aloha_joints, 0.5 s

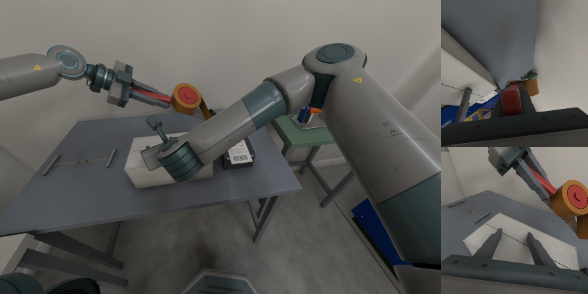R joints 103 -5 -104 122 -148 75 -75, 501 255 131, 65 56 -52, 65 -76 0, 69. L joints 113 69 -106 108 -58 43 -63, 643 274 216, 43 -68 -59, 88 17 45, 22. Torso joints 555. Base. Camera 136 12 504, 71 8 -70, 11 -99 0
[1.972, 1.202, -1.859, 1.881, -1.005, 0.746, -1.107, 0.17, 1.805, -0.088, -1.821, 2.129, -2.591, 1.304, -1.317, 0.54, 0.555, 0.000, 0.000, 0.000]

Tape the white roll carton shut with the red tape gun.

[2.276, 0.785, -1.910, 1.970, -1.271, 1.012, -1.013, 0.00, 1.803, -0.089, -1.823, 2.125, -2.582, 1.299, -1.319, 0.54, 0.555, 0.000, 0.000, 0.000]
